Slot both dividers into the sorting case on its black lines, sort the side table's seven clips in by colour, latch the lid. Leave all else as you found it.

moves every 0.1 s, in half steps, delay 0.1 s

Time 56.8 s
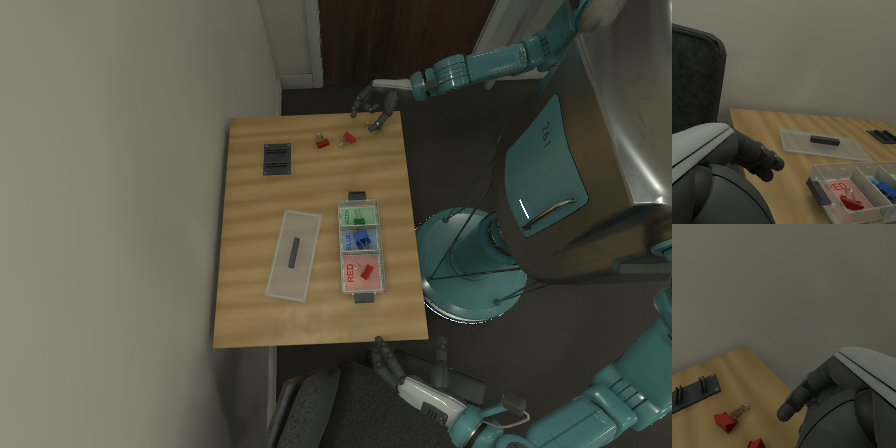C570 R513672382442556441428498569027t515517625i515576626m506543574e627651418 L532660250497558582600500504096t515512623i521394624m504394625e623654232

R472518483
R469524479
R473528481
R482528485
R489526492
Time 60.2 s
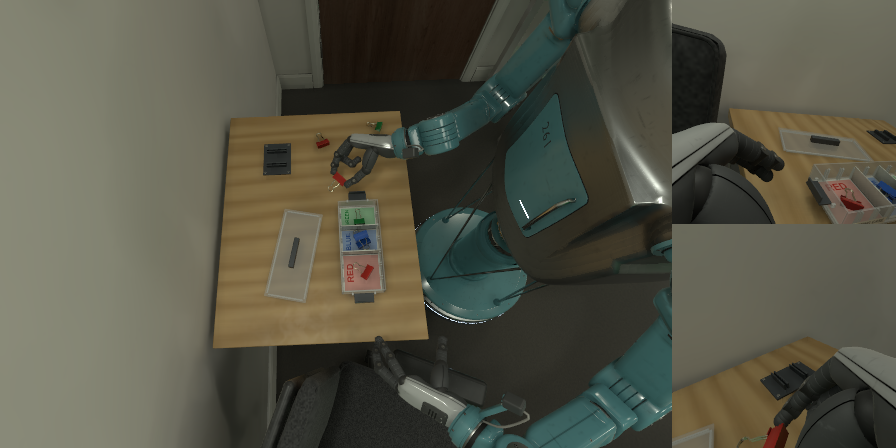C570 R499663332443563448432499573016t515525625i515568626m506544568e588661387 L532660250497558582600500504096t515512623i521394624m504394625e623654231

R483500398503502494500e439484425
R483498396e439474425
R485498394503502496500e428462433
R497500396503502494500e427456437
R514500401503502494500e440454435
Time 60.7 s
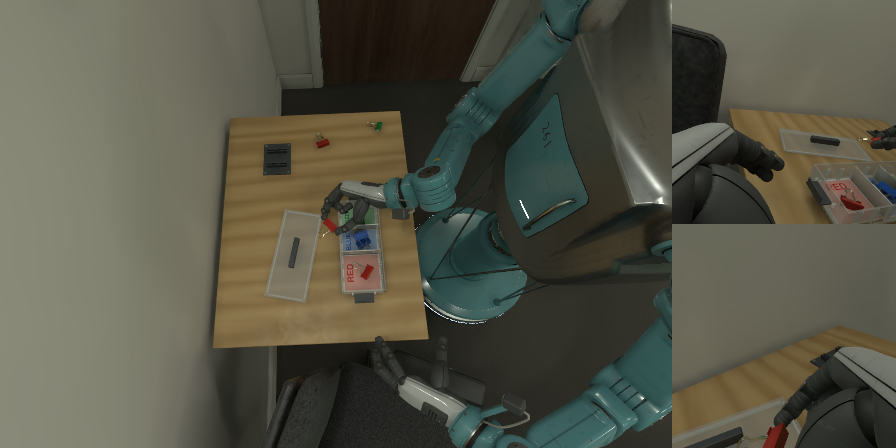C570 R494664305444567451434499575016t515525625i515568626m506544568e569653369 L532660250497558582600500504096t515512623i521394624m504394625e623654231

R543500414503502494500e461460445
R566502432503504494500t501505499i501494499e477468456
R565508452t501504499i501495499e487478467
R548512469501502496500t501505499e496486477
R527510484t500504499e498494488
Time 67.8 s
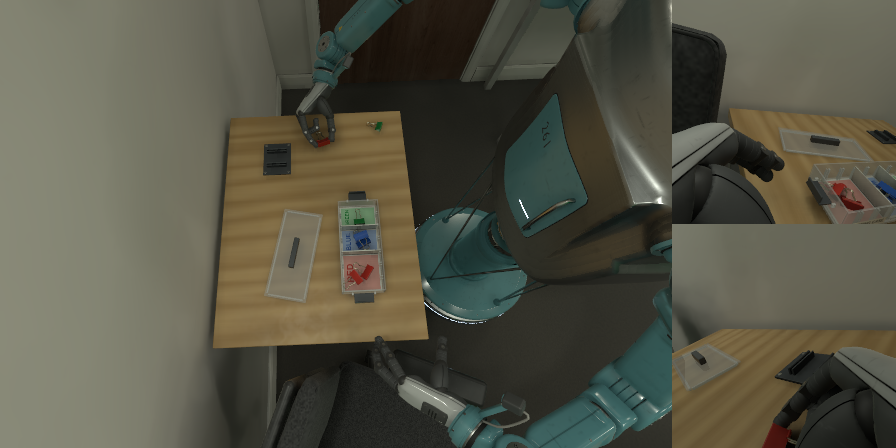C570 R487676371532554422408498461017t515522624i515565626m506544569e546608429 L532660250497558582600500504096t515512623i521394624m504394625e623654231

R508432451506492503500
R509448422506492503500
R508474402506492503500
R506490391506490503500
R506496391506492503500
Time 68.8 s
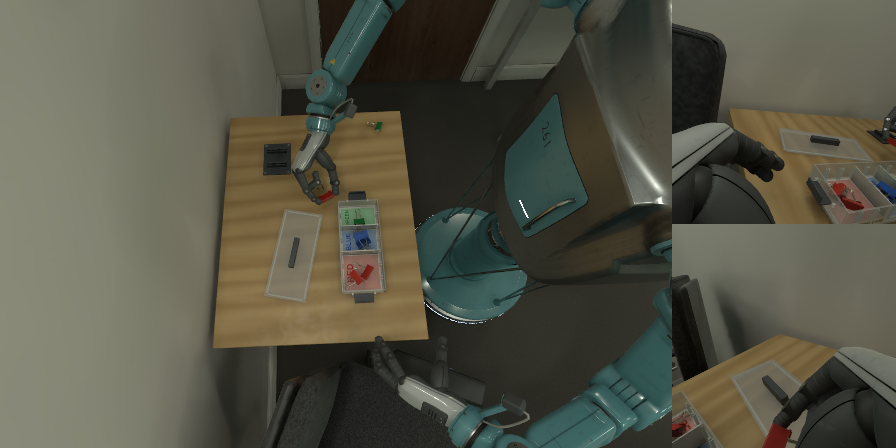C570 R490665321541563434416498446017t515522624i515565626m506544569e533598409 L532660250497558582600500504096t515512623i521394624m504394625e623654231

R514498393505494505500
R529498397507492505500
R548500407506492503500t501505499
R571500427506492503500
R584502445506492503500
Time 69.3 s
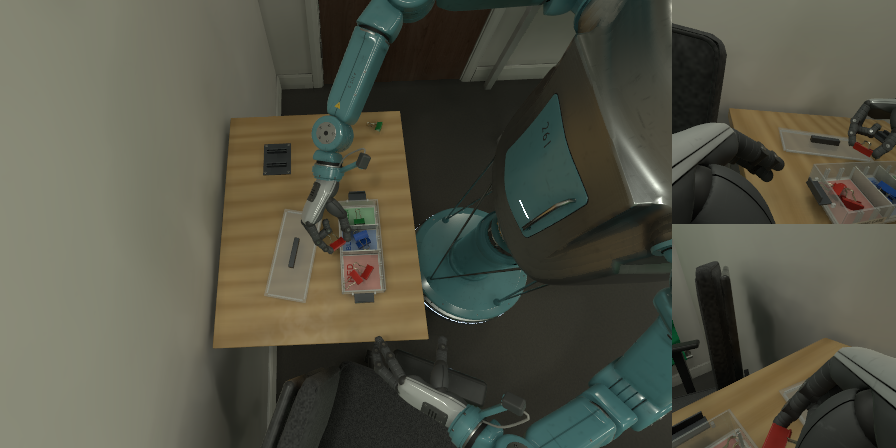C570 R501665296544568441420499440017t516523624i515566626m506544569e529596392 L532660250497558582600500504096t515512623i521394624m504394625e623654231

R575508462506492503500
R555512473504492503500
R531510487
hold
hold
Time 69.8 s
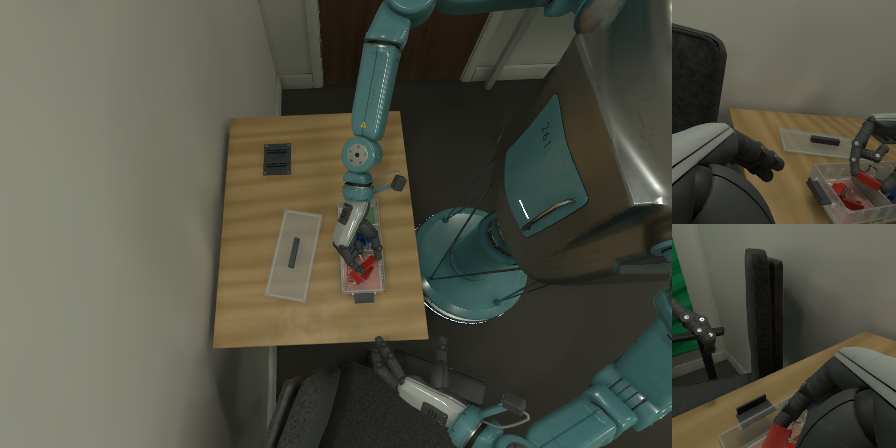C570 R513667290545570445423499436017t516523624i515566626m506544569e528596389 L532660250497558582600500504096t515512623i521394624m504394625e623654231

R498500500502500500500
hold
R500500500
R500502502
R498514502
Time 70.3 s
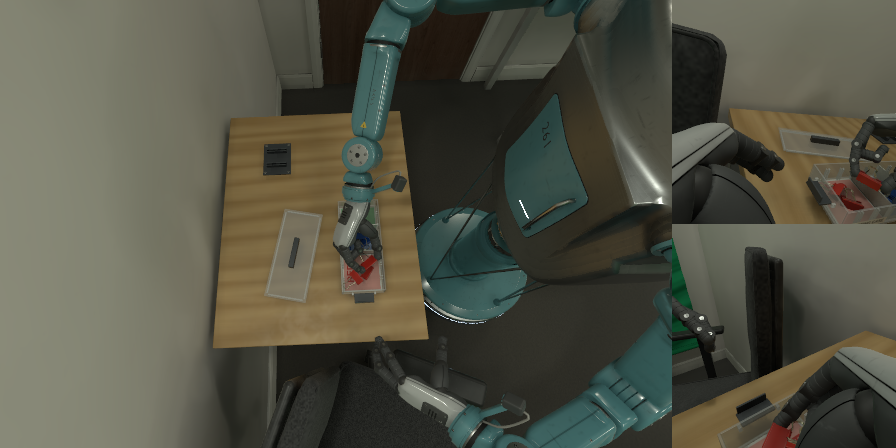C570 R513668290545571446423500436017t516523624i515566626m506544569e528596389 L532660250497558582600500504096t515512623i521394624m504394625e623654231

R496528499500502500500t500503499i500497499
R496534499t500501500i500499500
R498530500t500499500i500501500
R500518500t500499500i500501500
Rt500498500i500502500
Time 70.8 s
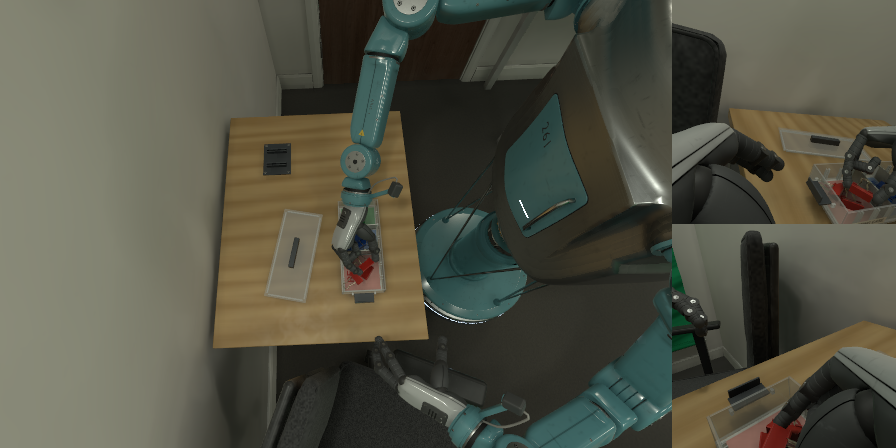C570 R512675290545571445423500437019t516521624i515567626m506544569e529602388 L532660250497558582600500504096t515512623i521394624m504394625e623654231

R500500500t500498500i500503500
Rt500496500i500506500m500500501
Rt500498500i500506500m500500502
Rt499500500
R500496500t500502500m500500502
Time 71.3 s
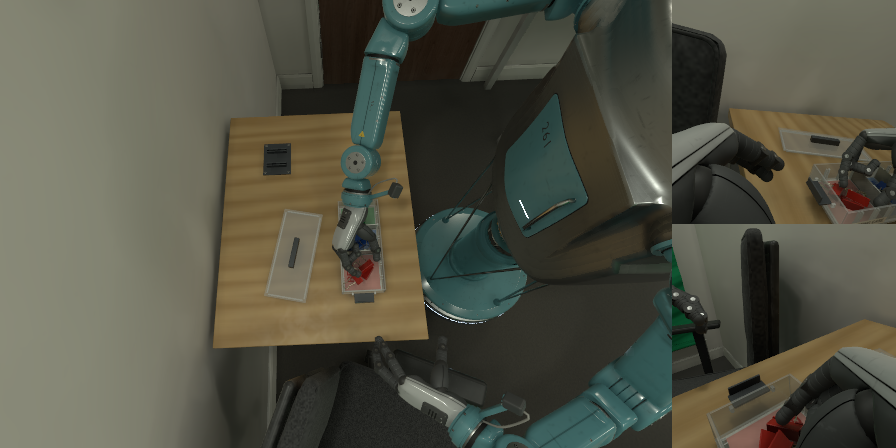C570 R512675290545571445423500437025t515518624i515574626m506544570e529602388 L532660250497558582600500504096t515512623i521394624m504394625e623654231

R500480500m500500502
R500460500t500501500m500500502
R500444500m500500502
R500438500m500500502
R500444500i500499499
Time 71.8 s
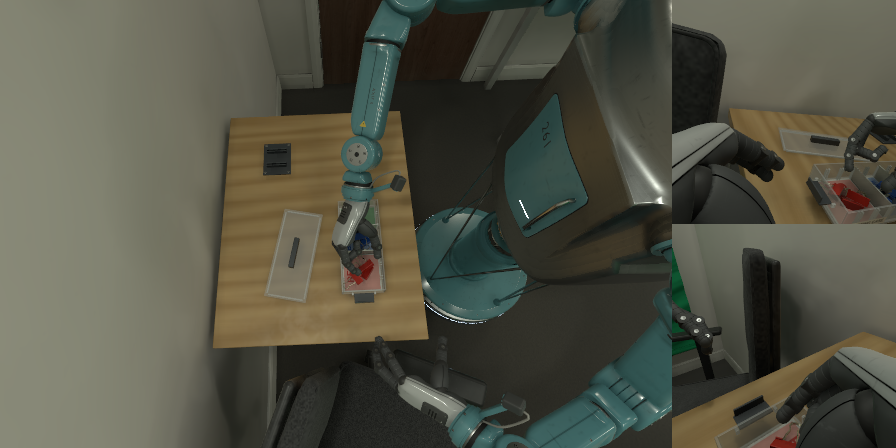C570 R512664290544571445422500437024t515520624i515574626m506544573e528592389 L532660250497558582600500504096t515512623i521394624m504394625e623654231

R500456500
R500474500
hold
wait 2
R498500500
R492496499498502502500
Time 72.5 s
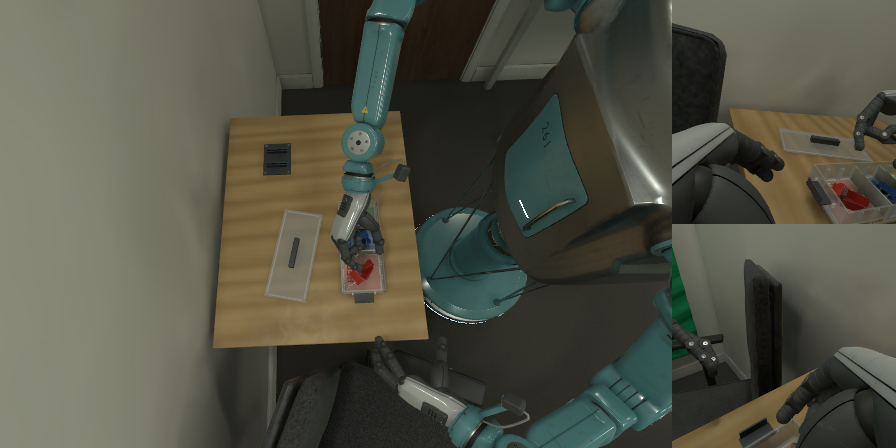C570 R512658290545571445422500437023t515520624i515573625m506544574e528586390 L532660250497558582600500504096t515512623i521394624m504394625e623654231

R480490499495508503500
R464482500495516507500
R449478504494522509500
R435474512494528511500e503520529
R423474524498532510500e506526537
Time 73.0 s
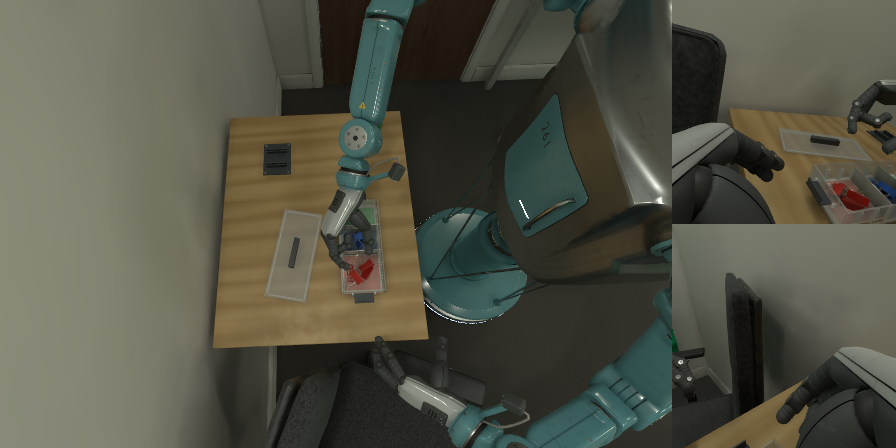C570 R503653290533570437415493447023t515520624i515573625m506544574e528589394 L532660250497558582600500504096t515512623i521394624m504394625e623654231

R418478543505536507500e509530542
R419484562510538504500e513530547
R426494581516536499500e516534551
R437504597522532491500e519536556
R457510610525524482500e523534559
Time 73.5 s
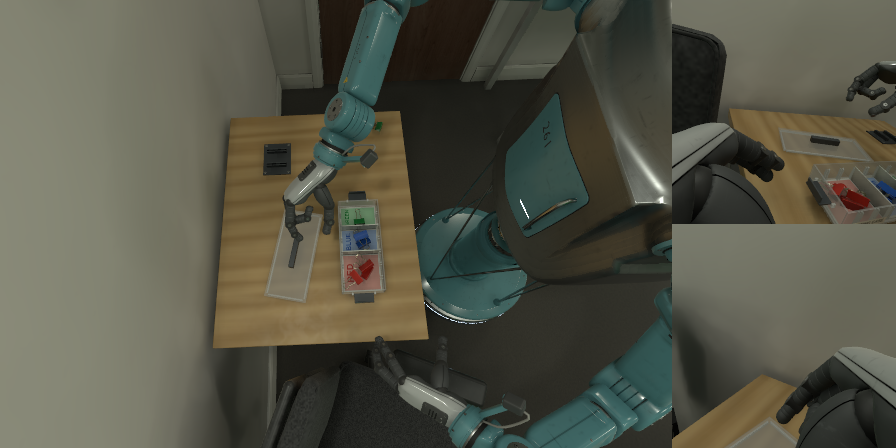C570 R481650306510577437403494477023t515520624i515573625m506544574e532597407 L532660250497558582600500504096t515512623i521394624m504394625e623654232

R484512619527512474500e527530559
R512508622524498467500e531528560
R539500618518484463500e535526560
R558488613511472461500e539524559
R574472606502460466500e541520556
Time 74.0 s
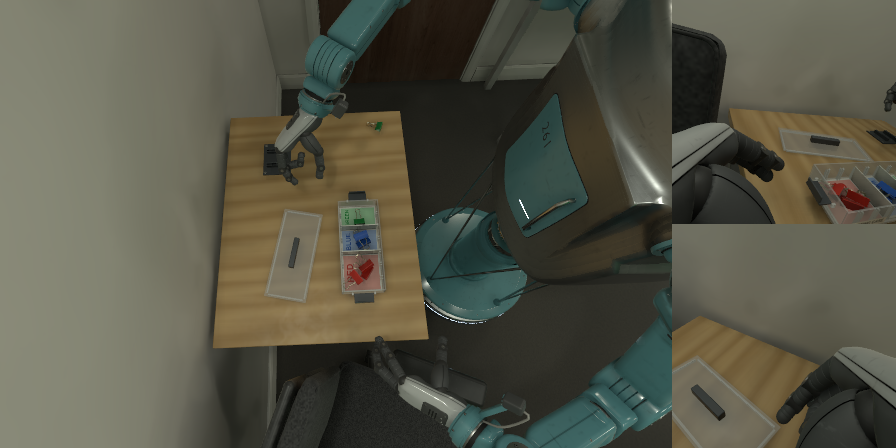C570 R484651338532582453406525479023t515520624i515573625m506544574e541605423 L532660250497557582600500504096t515512623i521394624m504394625e623654231

R583454601491450470500e542514554
R587440596482444477500e542510550
R586430591472442485500e543508546
R583424589466444494500e541502543
R575424583465446500500e538502537
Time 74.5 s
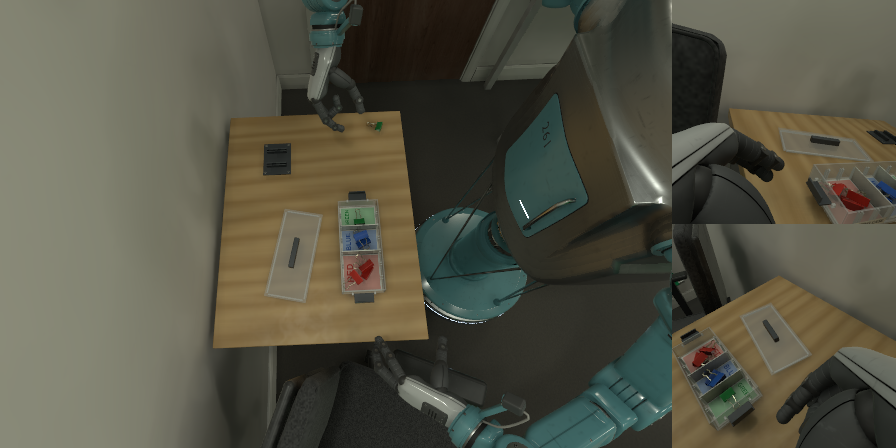C570 R508636364566567466432534435023t515520624i515573625m506544574e553607437 L532660250497557582600500504096t515512623i521394624m504394625e623654232

R568428578465450504500e532500530
R559436571466456509500e528498525
R551446561470462509500
R541458547476470510500
R529472535483478507500
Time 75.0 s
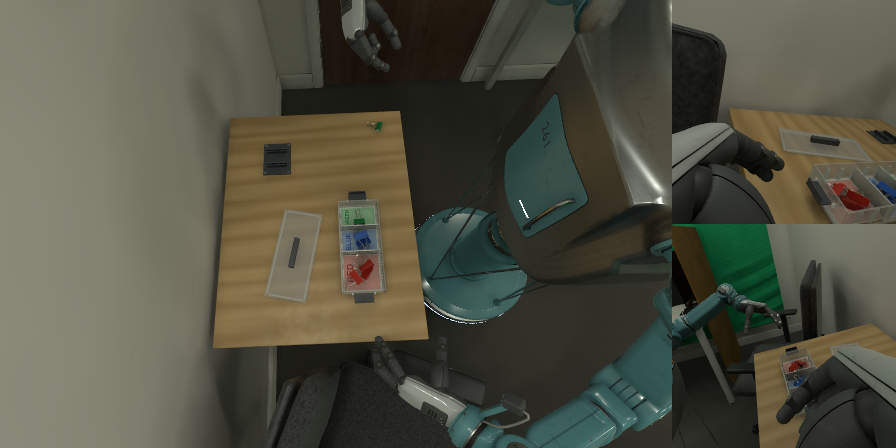C570 R525618384573564475463506407023t515520624i515573625m506544574e561607444 L532660250497557582600500504096t515512623i521394624m504394625e623654231

R517482521489486504500
R507492509
hold
hold
hold
hold
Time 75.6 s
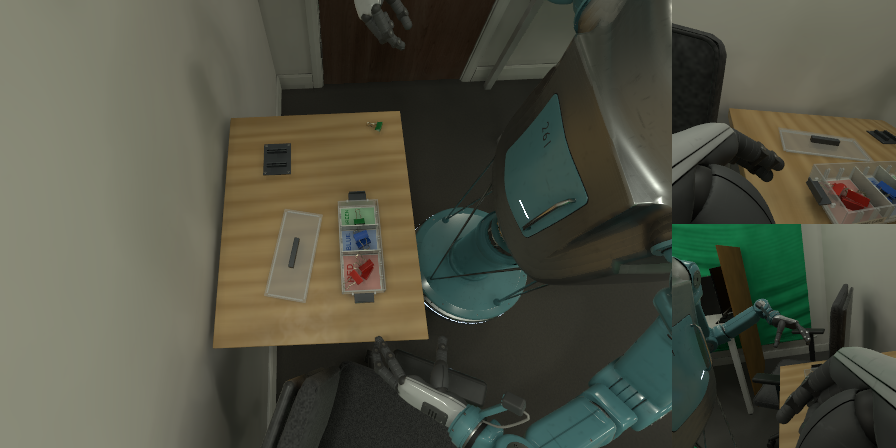C570 R528615388573564477470499404023t515520624i515573625m506544574e562606445 L532660250497558582600500504096t515512623i521394624m504394625e623654231

R494524499
R488550500t500505500i500496500m500500499
R486566500t500501500i500500501m500500501
R486568500t500503500i500498500m500500499
R486568500t500498500i500501500m500500501
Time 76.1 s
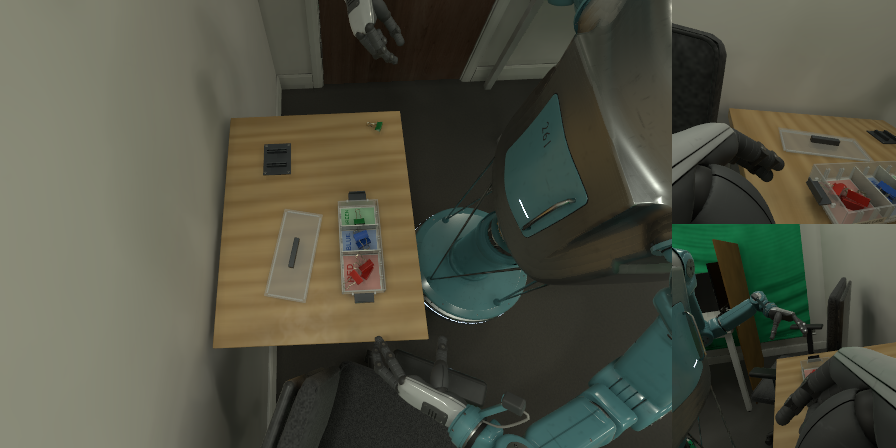C570 R525627388573564476470499404021t515522624i515572625m506544574e562611443 L532660250497558582600500504096t515512623i521394624m504394625e623654231

R484568499
R484568499
R486568500
R486570500
R484568501
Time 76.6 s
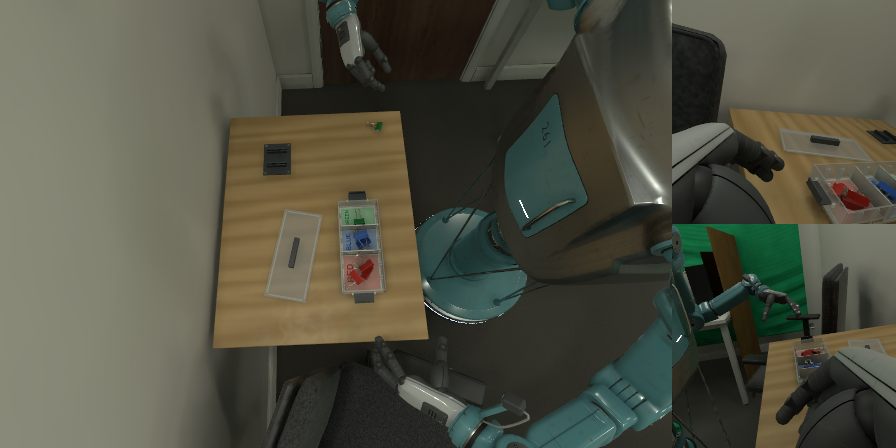C570 R521646388573564476470499404022t515521624i515573625m506544574e560618438 L532660250497558582600500504096t515512623i521394624m504394625e623654231

R484568501
R486568500
R486568500
R486568500
R488562500498500500500
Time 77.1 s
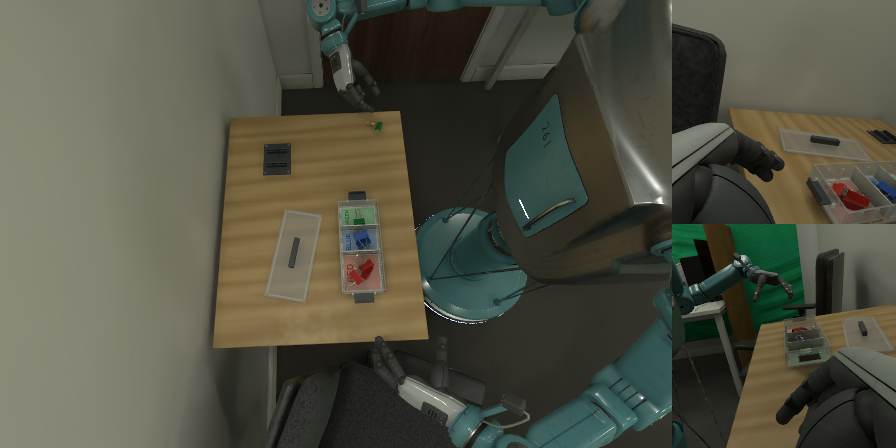C570 R517664388573564476470498405022t515521624i515573625m506544574e556624430 L532660250497558582600500504096t515512623i521394624m504394625e623654231

R490550500
R494528501
R496508499502500502500
hold
hold
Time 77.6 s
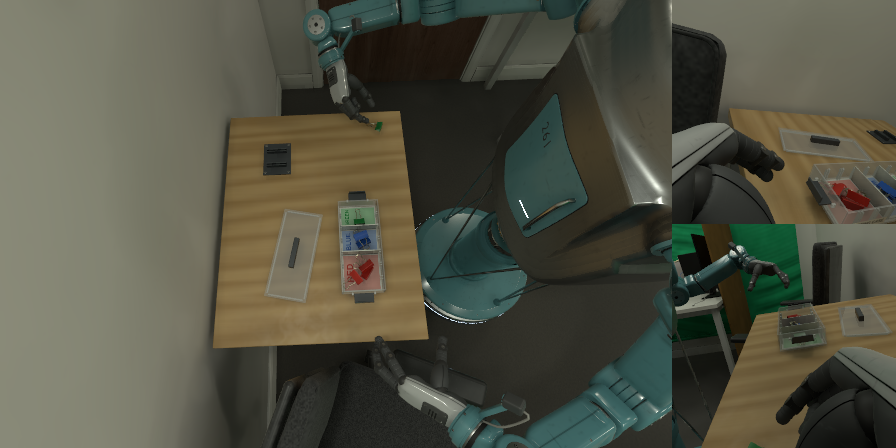C570 R516671388573564476470498405022t515521624i515573625m506544574e553626426 L532660250497558582600500504096t515512623i521394624m504394625e623654231

R513510492500498500500
R529520485e522508516
R533528483500498500500
R529530487
R522530489
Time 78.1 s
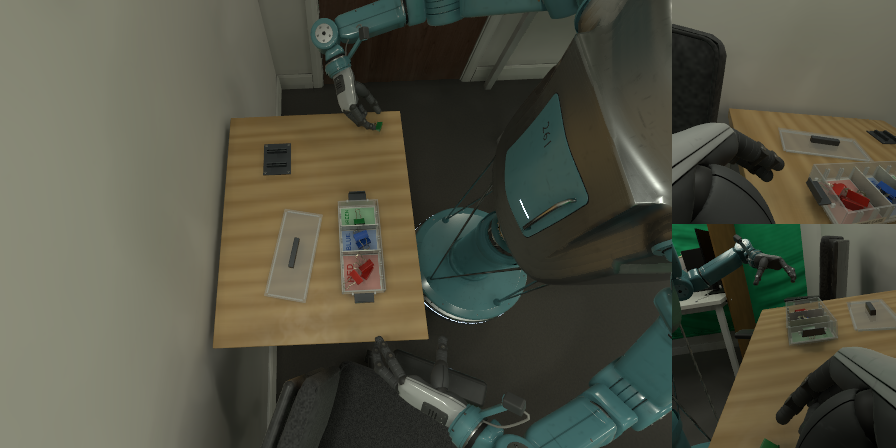C570 R522676385573564477472498404022t515521624i515573625m506544574e558628428 L532660250497558582600500504096t515512623i521394624m504394625e623654232

R513526494502500500500
R507516497
R502506498500500500500
hold
Rt499505500i500496500
hold
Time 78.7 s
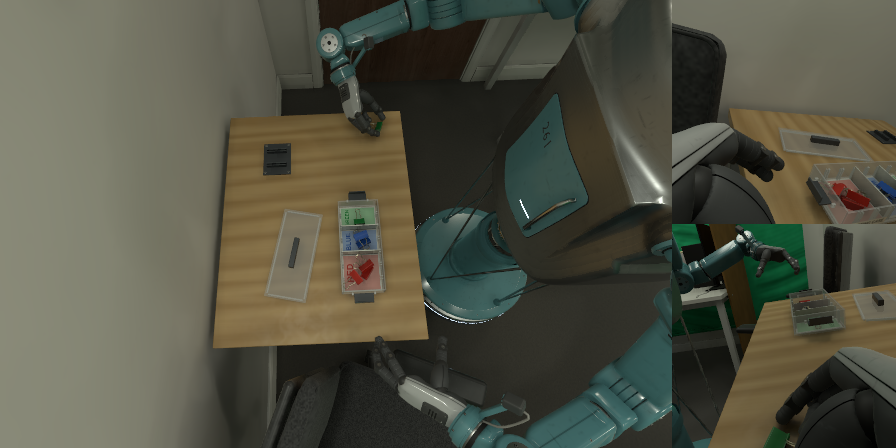C570 R524680384573564478472499404022t517521624i515572625m506544574e559630428 L532660250497558582600500504096t515512623i521394624m504394625e623654232

Ri500496500
Rt498504500i500495500
Rt498504500
Rt498504500i499495500
Rt498504500i500495500
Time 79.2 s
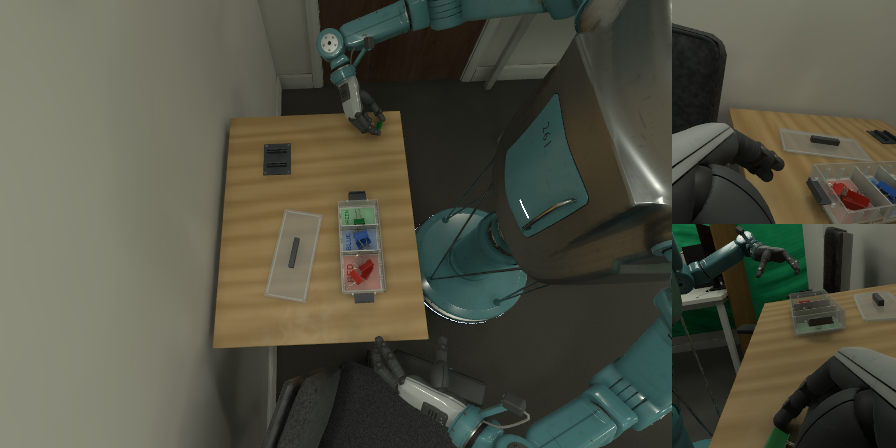C570 R524680384573564477472498404014t517526625i516568626m506544574e559630428 L532660250497558582600500504096t515512623i521394624m504394625e623654232

Rt498505500i500494500
Rt498505500i500493500
Rt499502499i500496499
Rt499506498i501493497m500500498
Rm500500497
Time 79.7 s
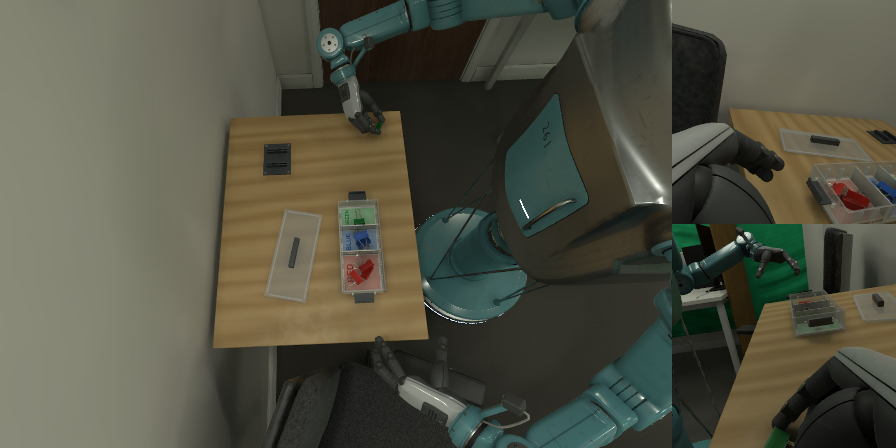C570 R524680384573564477472498404011t517528625i516565626m506544574e559630428 L532660250497557582600500504096t515512623i521394624m504394625e623654232

Rt499507498i501493498m500500497
Ri500493499m500500497
hold
Rm500500497
hold
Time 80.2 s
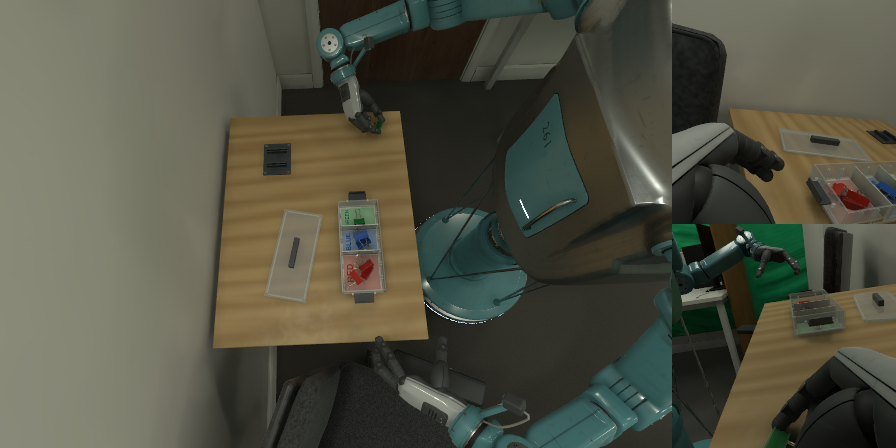C570 R524680384573564477472498404010t517528624i515564626m506544570e559630428 L532660250497558582600500504096t515512623i521394624m504394625e623654232

R498494500500502500500t499507499m500500497
R494476499500504500500
R485456491502514500500t500506499i501494499
R472444483502526500500i501495499
R467448468502534502500m500500501
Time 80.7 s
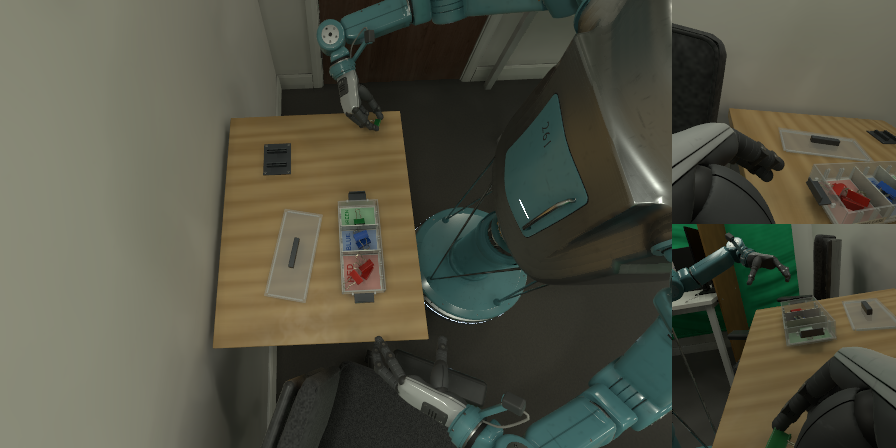C570 R520672382570565471462499407011t516528625i515564626m507544567e561627432 L532660250497557582600500504096t515512623i521394624m504394625e623654232

R469458452502538502500
R479474434502538502500
R487488419502538502500e522504516
R491496409502538502500e519506509
R493500406502540500500e514510502
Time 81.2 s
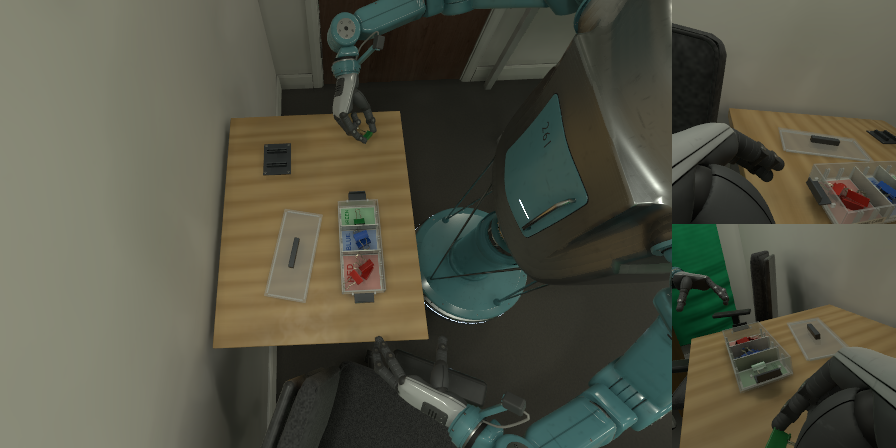C570 R514666363555567451433500426011t516528625i515564626m507544568e566628436 L532660250497557582600500504096t515512623i521394624m504394625e623654231

R494500404502540502500i501494498
R494502404504538503500t501507498i501493498m500500499
R494502402504538503500
R494500402502538502500
R496500404502538502500
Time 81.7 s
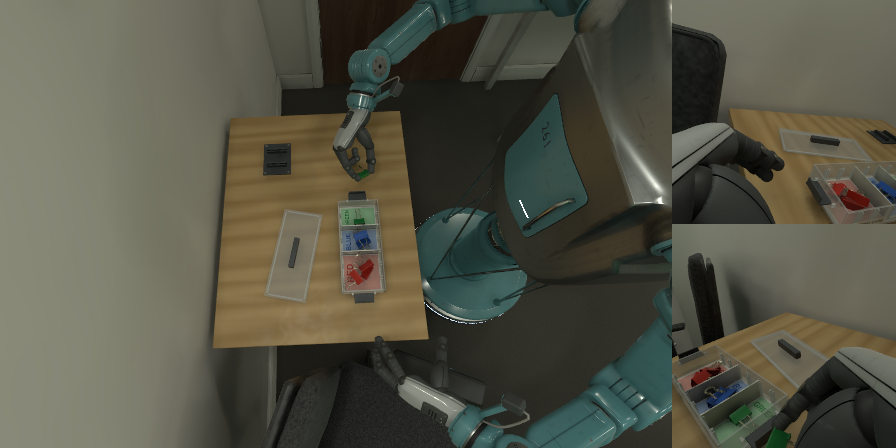C570 R511666336534569437412501453010t516529624i516564626m507544567e565631432 L532660250497558582600500504096t515512623i521394624m504394625e623654231

R495502410502536502500
R494506424502536502500
R493512442502534502500
R494512464502528502500
R496506485t501505499i500495499
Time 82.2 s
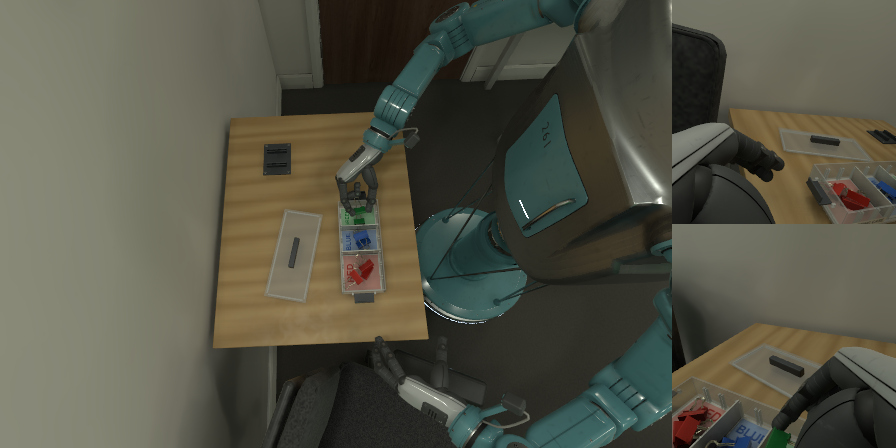C570 R509668318513571431402500481010t516529624i516564626m507544567e566644417 L532660250497558582600500504096t515512623i521394624m504394625e623654231

hold
Rm500500501
hold
R502510500
R502524498
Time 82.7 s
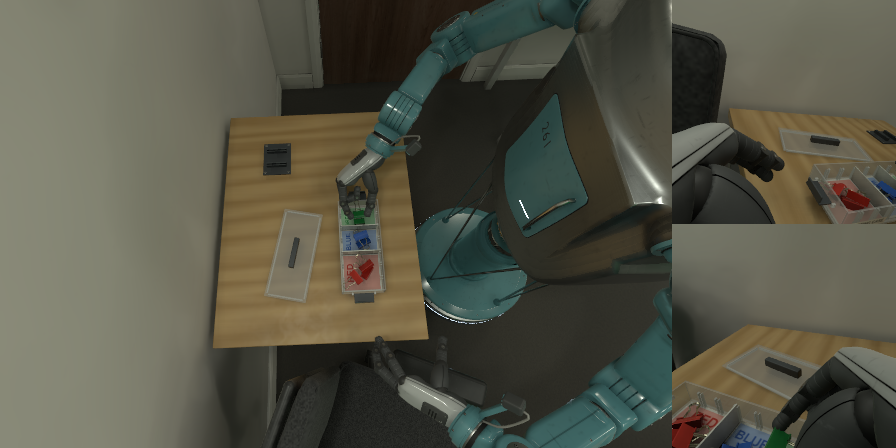C570 R509668318512571431401500483011t516528624i515564626m507544568e567645417 L532660250497558582600500504096t515512623i521394624m504394625e623654231

R502532498498500500500t500503499i500497499
R502532500t499500500i500499500
R502524500t500499500i500501500
R500512500t500498500i500502500
Rt500498500i500502500
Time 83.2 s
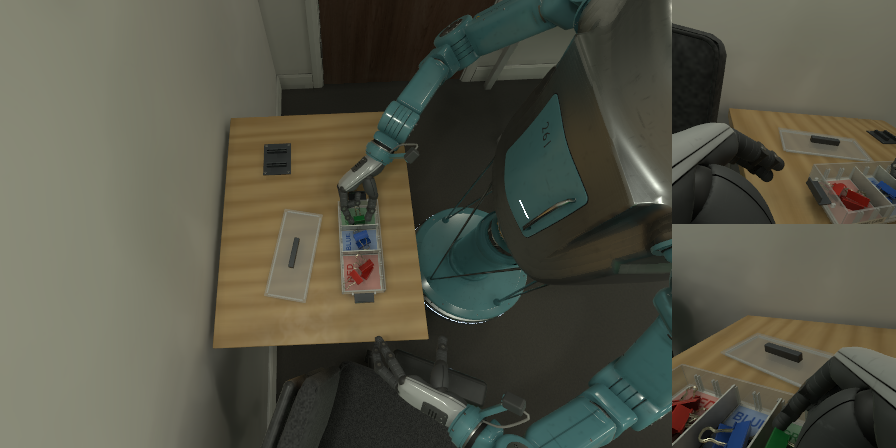C570 R510675317512570430401500483013t516527624i515566626m507544568e569647416 L532660250497558582600500504096t515512623i521394624m504394625e623654231

Rt500497500i500503500
Rt500497500i500505500m500500502
Ri500503499m500499503
Rt499499500m500500505
Rm500499503 Lm500501500
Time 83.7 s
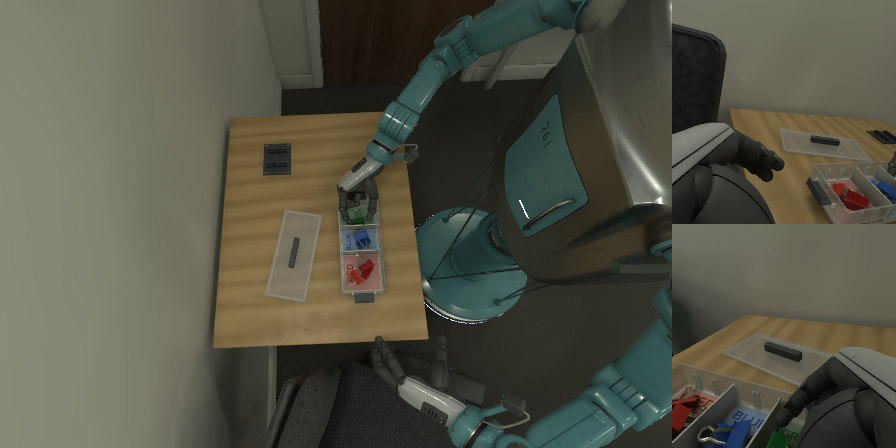C570 R509675317512570430401500483018t516524624i515570625m507543571e569647416 L532660250497558582600500504096t515512623i521394624m504394625e623654231

Rm500500502 Li498500500m500515500
Rm499500502 Li496500500m500547485
Li495500500m501555465
Lm502541453
Li498500500m502517465
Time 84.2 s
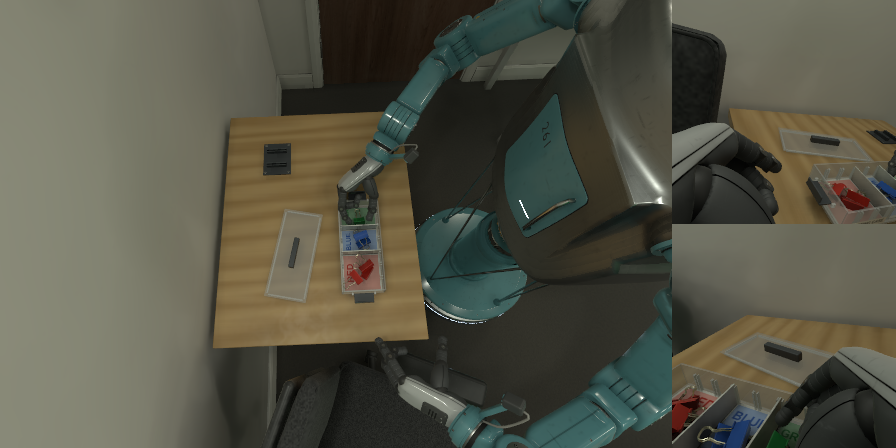C570 R509675317512570430401500483018t515523624i515571625m506543574e569647416 L532660250497558582600500504073t515512623i516395624m505452592e623654231

Lm501505483
Lm500501494
hold
R500484500500502500500 Lt500495501i500505501m500500499
R498458500498506500500 Lt500489501i500511501
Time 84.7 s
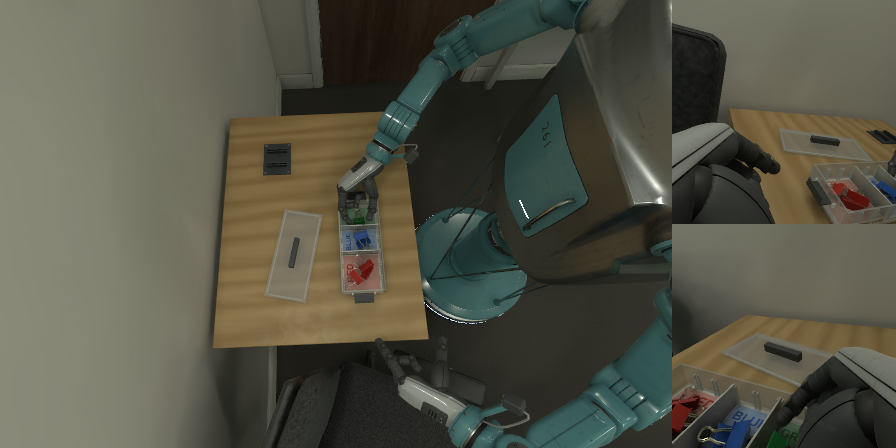C570 R509674317512570430401500484018t515523624i515571625m506543574e569647416 L532660250497558582600500504070t515511623i516396624m506456574e623654231

R481448495494512499500i500499500 Lt500492501i500508501
R452458486490520500500t500505499i500497499m500501499 Lt500494500i500506500
R425474477488524500500t500502500i500499500m500501500 Lt500499500
R409490473488526500500e472508439 Lt500492501i500509501m500500499
R406502470488526500500t500503500i500497500m500500499 Lt500497500i500501500m500501500
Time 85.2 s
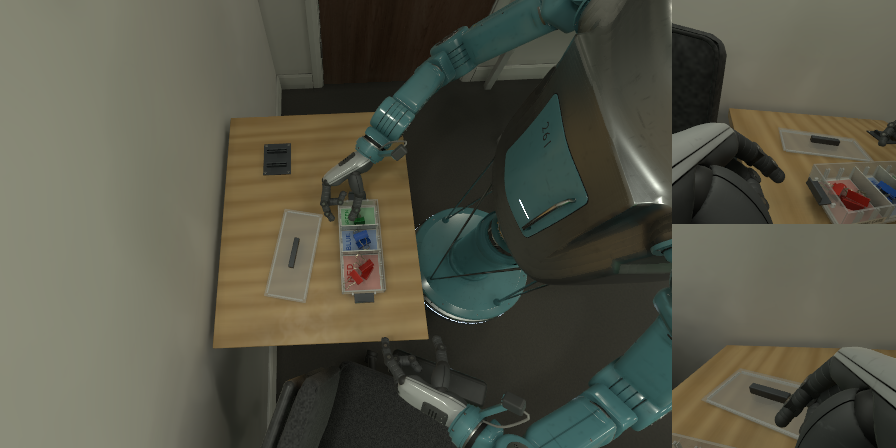C570 R494664313499564423400500501016t515526624i515570625m506544573e565649406 L532660250497558582600500504053t515501625i516408625m506456574e623654231

R406512470488524502500t500501500i500499500m500500501 Lt500495500i500505500
R419520474488524502500t500501500 Lt500501500i500497500m500500501
R438526482490522500500t500504499i500496499m500500499
R463524490494516501500t500499500i500501500m500500501
R485514495t500503499i500497499m500500499
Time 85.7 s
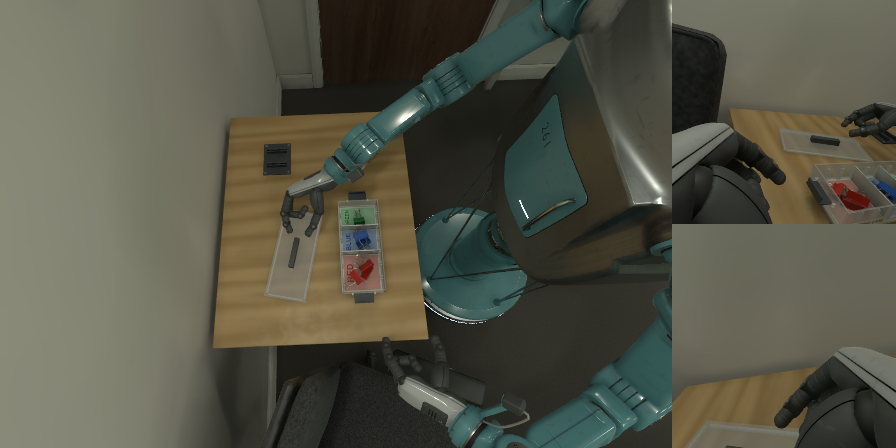C570 R475669307484556419402500520011t515529624i515567625m506543573e561650390 L532660250497558582600500504052t515499625i516408626m506456575e623654231

R496504499t500503500i500497500m500500497
hold
Rt500502500m500500497
R499504492t500495501i500502501m500500502
R496514477m500499503
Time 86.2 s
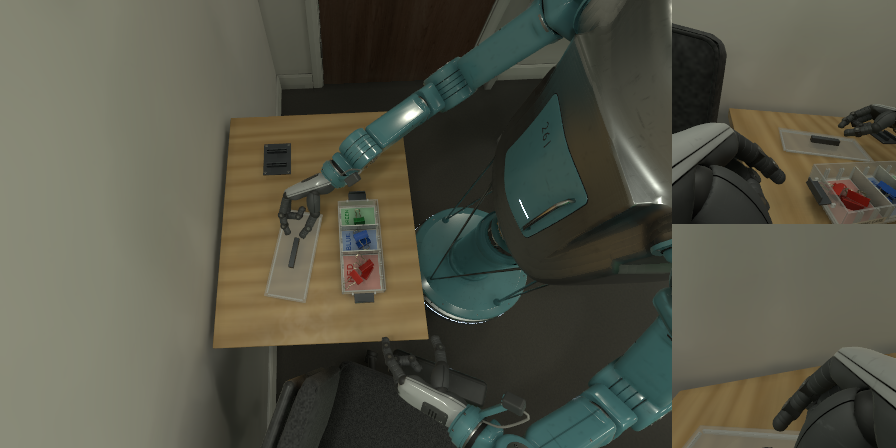C570 R474670306482556419402500521009t515531624i516565625m506543570e562650388 L532660250497558582600500504052t515499625i516407626m506456575e623654231

R495524467
R495528467m500500502
R496528475500502500500
R497528483m500501501
R500522490m500501501
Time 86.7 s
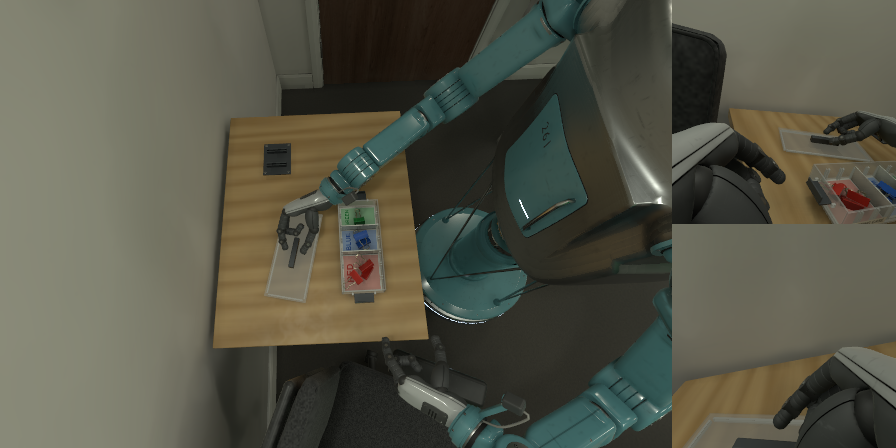C570 R473677299482556419402500522014t515526625i516568626m506543573e562650380 L532660250497558582600500504052t515499625i516407626m506456575e623654231

R501510496
R500504500
Rt500504500i500497500
Rt500506500i500495500
Rt500506500i500495500
Rt500505500i500494500
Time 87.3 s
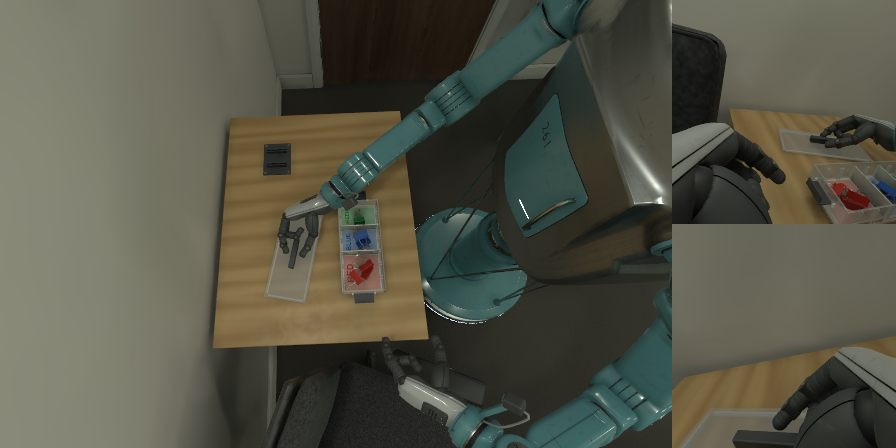C570 R473677299482556419402500522008t515530625i516564626m506543573e562651379 L532660250497558582600500504052t515499625i516407626m506456575e623654231

Rt500505500i500494500
Rt500505500i500494500
Rt500505500i500498500
Rt500503499i501495499
Rt501510496i502488496m500500499
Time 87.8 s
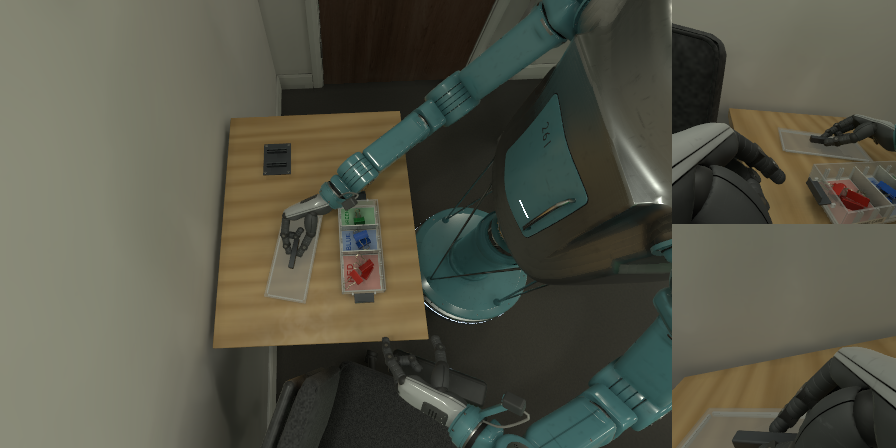C570 R473677299482556419402500522001t515536625i516559626m506543574e562651379 L532660250497558582600500504052t515499625i516407626m506456575e623654231

Rt501516494i503482493m500500497
Rt501519493i503481492m500500497
Ri503481492m500500497
Ri503482493m500500497
Rm500500497
Rm500500497
R500500500 Lt500499500i500501500
R500484500500498500500m500500497 Lt500494500i500507500
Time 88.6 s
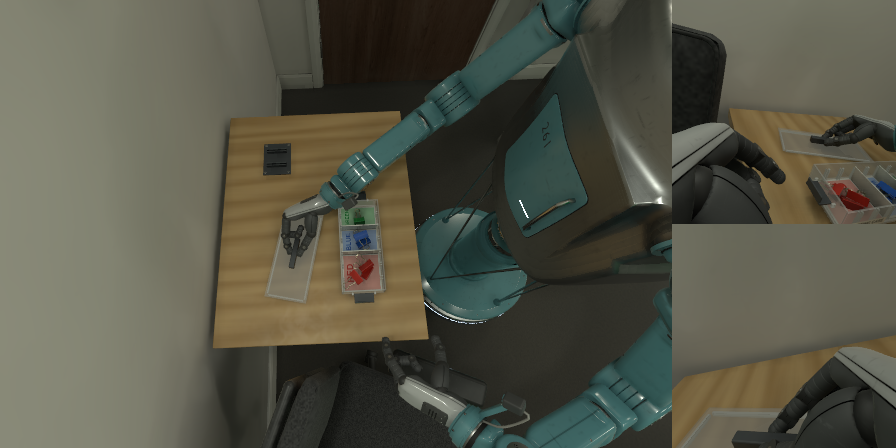C570 R473678299482556419402500522000t515536624i516557626m506544567e562651379 L532660250497558582600500504052t515499625i516407626m506456575e623654231

R500464502t502516494i503484494m500500497 Lt500490500i500511500
R500440500500494500500t502511497i502490497m500500497e478484525 Lt500490500i500510500
R510432502500488500500t501509497i501491497m500501498 Lt499491500i499510500
R538448504500486500500t501511496i502489496m500501498 Lt500491500i500511500
R568472507498488500500t501513496i502487495 Lt500491500i500510500
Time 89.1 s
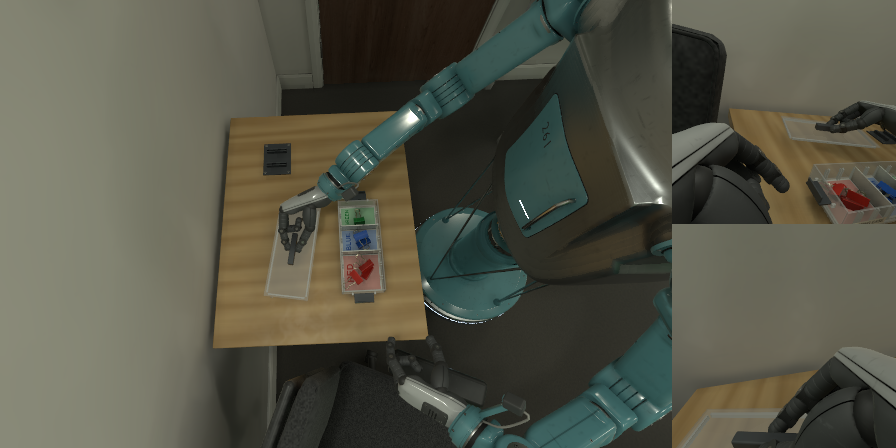C570 R475666299487556418401500516000t515536624i516558626m506545563e559648386 L532660250497558582600500504033t515487625i515421626m506456575e623654231

R584488508498488500500t502515495i503485495 Lt500491500
R588496509500488500500t502517494i503484494 Lt500499499i500506499m500500499
R588500509500488500500t502518493i503482493e542518541 Lt501493498i501511498m500500497
R586500508500488500500t502519493i502481492e540514541 Lt500500499i500501500m500500499
R574502508500490500500e535512534 Lt500494499i500503499
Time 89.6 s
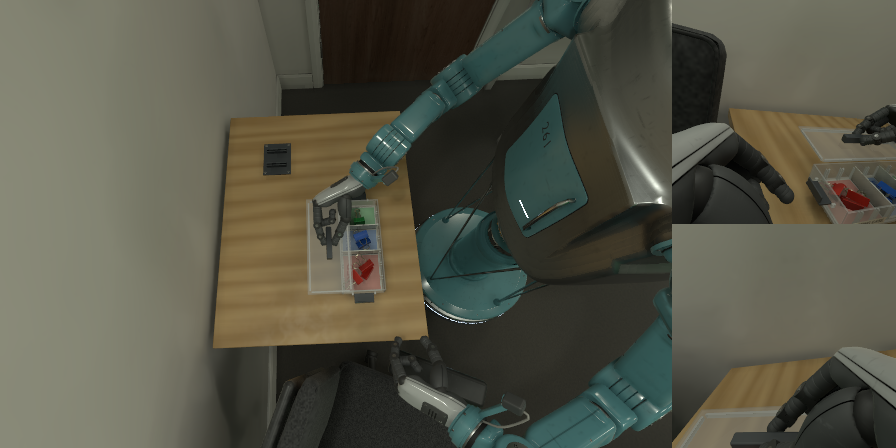C570 R498663301495556417400500506000t515537624i517558626m506545562e570654397 L532660250497557582600500504016t515477624i516435625m506456573e623654231

R558504506498492500500t503518493 Lt500500501i499495501m500500502
R536506502 Lt500500501
R520508501500498500500
R512510502
R508512501
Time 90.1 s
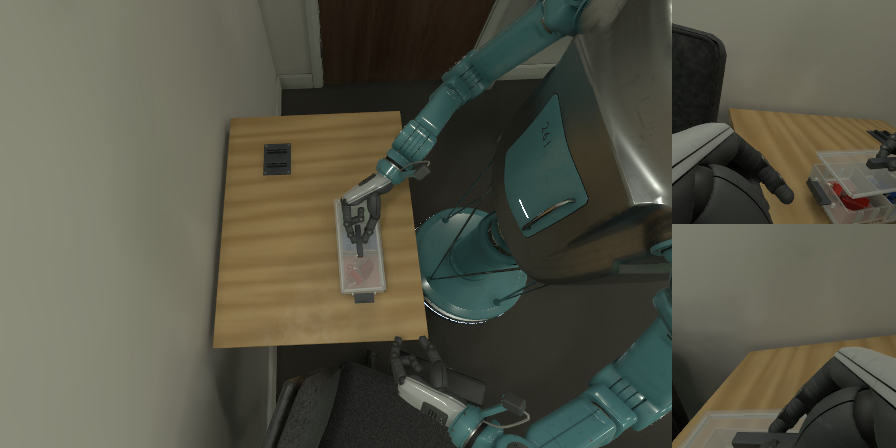C570 R509665302499556417400500501000t515536624i516557626m506545562e576656400 L532660250497557582600500504017t515476624i515431626m506457574e623654231

hold
R502504500
Rt503516495i503484494
Rt502510497i502489496
Rt502509497i502491497
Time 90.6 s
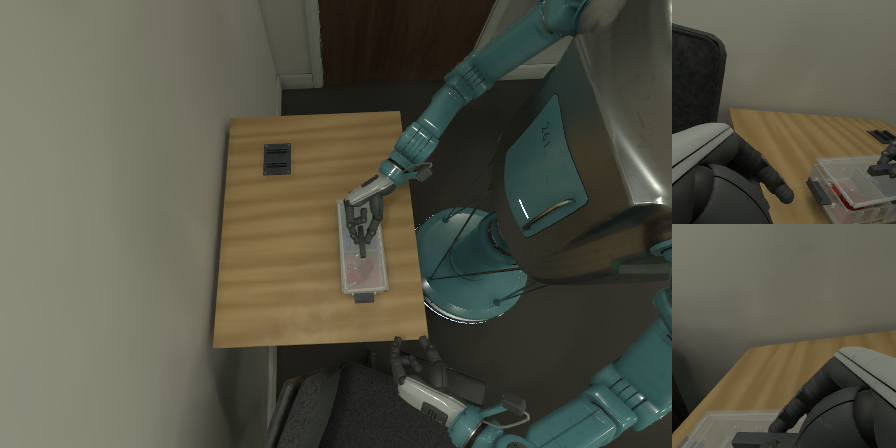C570 R510666302499556417400500501000t515536624i516557626m506545562e577656400 L532660250497558582600500504018t515476624i515431626m506457574e623654231

R500506502498502498500i501491497
R499514504499506496500
R500516502
R500514500
R500510500
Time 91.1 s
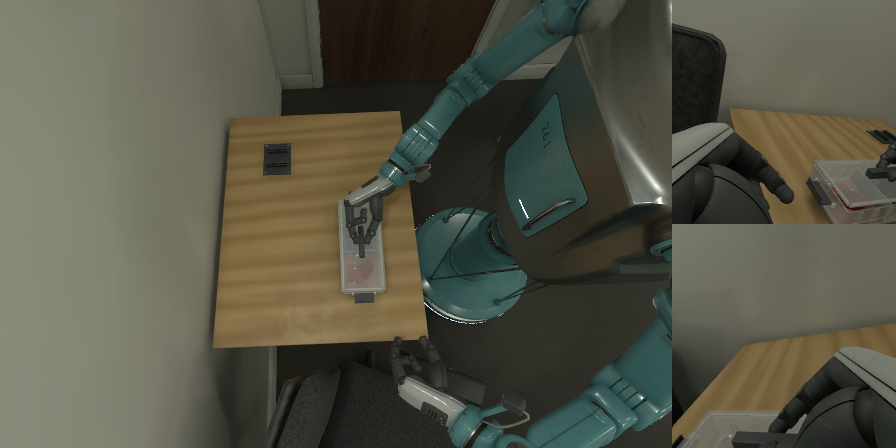C570 R510669303498555417400502504001t516536624i516558626m506545562e579657400 L532660250497558582600500504018t515476624i515431626m506457574e623654231

hold
Rt501511497i502489497
Rt501513496i502487496
Rt501515495i503485494
Rt501517494i503483493
R500502500t501519493i503481492
R502500500
R502502500i503482493
